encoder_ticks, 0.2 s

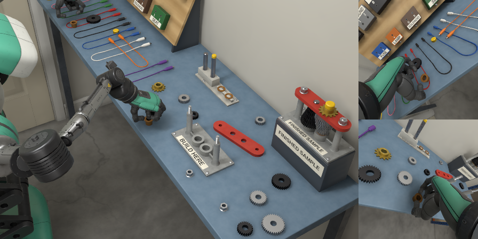R joints -21 132 62 113 81 -66 68, 619 -146 14, 1 0 -100, 100 -2 1, 13, tips 17 27 107, 17 65 108, 6 44 69, -10 40 61, -21 39 55. L joints 141 108 -84 112 88 -80 9, 481 508 43, 3 0 -100, -100 -9 -3, 24, tips 16 -20 107, 17 -74 108, 6 -44 74, -10 -40 66, -21 -39 60. Torso joints 27. Base. Camera 364 -1200 1001, 24 70 -67, 95 -31 1
1807,3550,2753,3337,2972,1293,2817,13,17,27,107,17,65,108,6,44,69,-10,40,61,-21,39,55,3657,3279,1087,3325,3049,1132,2146,24,16,-20,107,17,-74,108,6,-44,74,-10,-40,66,-21,-39,60,27,0,0,2048

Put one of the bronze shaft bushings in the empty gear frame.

1814,3552,2758,3330,2983,1288,2807,0,17,31,105,18,59,106,6,44,66,-10,40,58,-21,40,53,3657,3279,1088,3324,3049,1132,2146,24,16,-20,107,17,-74,108,6,-44,74,-10,-40,66,-21,-39,60,27,0,0,2048
